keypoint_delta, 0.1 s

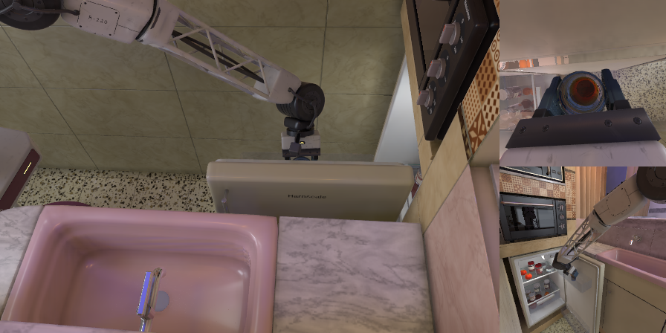R 62 995 608, 0 79 -62, -100 0 0, 54. Camera 1011, -6 84 53, 100 7 0

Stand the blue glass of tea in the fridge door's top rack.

R500502500519500500479500500
